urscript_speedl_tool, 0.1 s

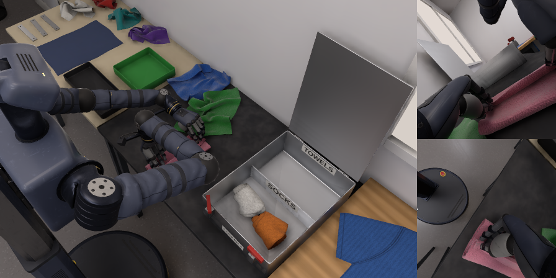R -210 1227 817, 40 76 -51, -46 65 60, 0, tips 13 39 125, 23 53 127, 4 53 126, -13 48 122, -28 49 109. L -63 1227 946, 47 76 -45, -55 65 53, 0, tips 14 -39 125, 21 -52 126, 4 -52 126, -13 -47 121, -28 -49 109. Base. Camera 2062, -1 79 61, 100 1 0

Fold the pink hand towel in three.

speedl(in_tool([0.000, 0.000, 0.000, 0.00, 0.00, 0.00]), a=5) # right
rq_move(255) # right
set_thumb([0.000, 0.000, 0.000]) # right
set_index([0.000, 0.000, 0.000]) # right
set_middle([0.000, 0.000, 0.000]) # right
set_ring([0.000, 0.000, 0.000]) # right
set_little([0.000, 0.000, 0.000]) # right
speedl(in_tool([0.000, 0.000, 0.000, 0.00, 0.00, 0.00]), a=5) # left
rq_move(255) # left
set_thumb([0.000, 0.000, 0.000]) # left
set_index([0.000, 0.000, 0.000]) # left
set_middle([0.000, 0.000, 0.000]) # left
set_ring([0.000, 0.000, 0.000]) # left
set_little([0.000, 0.000, 0.000]) # left
set_base([0.000, 0.000, 0.00])
